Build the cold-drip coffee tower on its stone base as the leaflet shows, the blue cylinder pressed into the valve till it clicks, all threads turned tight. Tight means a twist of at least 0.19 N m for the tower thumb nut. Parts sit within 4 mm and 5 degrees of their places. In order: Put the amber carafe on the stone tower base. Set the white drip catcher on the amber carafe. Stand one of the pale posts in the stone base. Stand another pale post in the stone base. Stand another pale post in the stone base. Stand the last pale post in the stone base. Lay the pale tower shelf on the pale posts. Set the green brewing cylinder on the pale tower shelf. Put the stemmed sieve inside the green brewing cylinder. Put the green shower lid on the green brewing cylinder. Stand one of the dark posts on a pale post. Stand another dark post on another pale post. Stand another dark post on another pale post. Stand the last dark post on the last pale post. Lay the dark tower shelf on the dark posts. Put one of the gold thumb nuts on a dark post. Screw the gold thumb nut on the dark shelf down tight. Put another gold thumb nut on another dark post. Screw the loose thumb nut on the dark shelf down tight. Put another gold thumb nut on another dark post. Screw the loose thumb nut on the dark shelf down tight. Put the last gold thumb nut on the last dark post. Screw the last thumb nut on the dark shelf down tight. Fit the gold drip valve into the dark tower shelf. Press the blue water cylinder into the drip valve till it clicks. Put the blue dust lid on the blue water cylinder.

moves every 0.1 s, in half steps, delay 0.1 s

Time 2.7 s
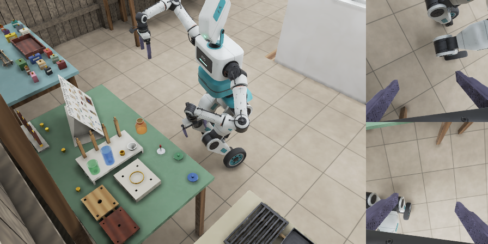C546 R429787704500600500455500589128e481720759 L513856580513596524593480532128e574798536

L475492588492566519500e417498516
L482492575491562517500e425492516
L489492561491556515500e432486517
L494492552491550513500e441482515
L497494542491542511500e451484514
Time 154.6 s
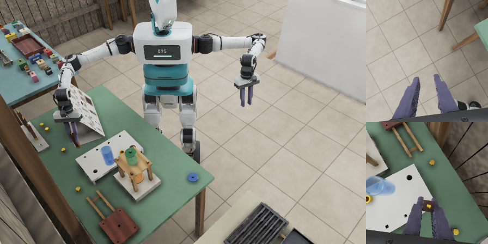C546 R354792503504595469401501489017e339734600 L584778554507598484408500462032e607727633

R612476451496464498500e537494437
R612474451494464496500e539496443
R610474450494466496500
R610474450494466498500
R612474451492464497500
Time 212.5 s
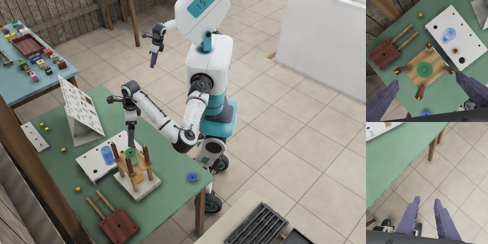C546 R447773647474596506523500597032e505726703 L434753480483598497480500598127e499723444

hold
B500500502
B500500511
B500500525
B500500540
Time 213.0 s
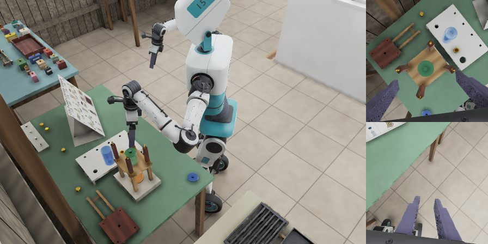C546 R445773645474596505521500598032e503726703 L436753477483598496478500598127e500723443

R498500498 L502500496 B500500552
R498500498 B500500562
R500500498 B500500568
B500500571
B500500571
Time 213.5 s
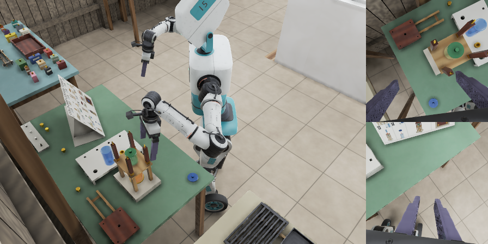C546 R432773621474597500499500600032e478726692 L460753456484598493457500590127e528723437

B500500567
B500500560
B500500550
B500500538
B500500524
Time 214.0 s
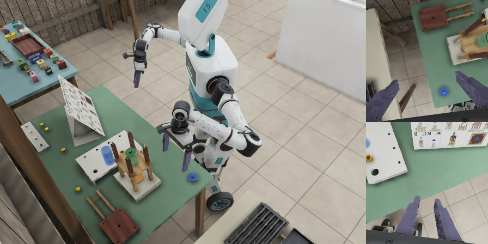C546 R424773595475597494476500597032e452726673 L489753440486598489438500578127e562723438

R500500502 L498500502 B501500510
L496500502 B509500502
R500500502 B523500499
B532500500
B530500500
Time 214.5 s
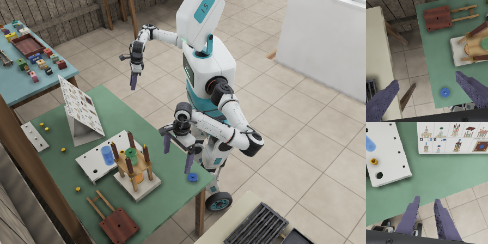C546 R418772590474596493474500596032e443726668 L487753438486598489436500576127e563723437

B518500500
B505500495
B498500485
B498500471
R498502502 B499500457
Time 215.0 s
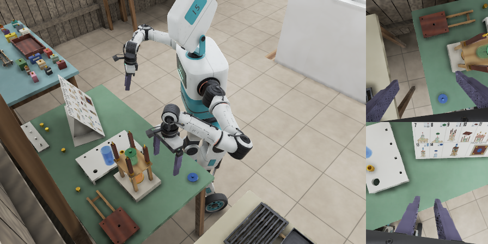C546 R413772592474596494476500597032e437726668 L477753437486598489438500578127e552723435

L496500502 B500500445
R500500502 B500500437
L500500502 B500500431
R500500502 B500500427
B501500427
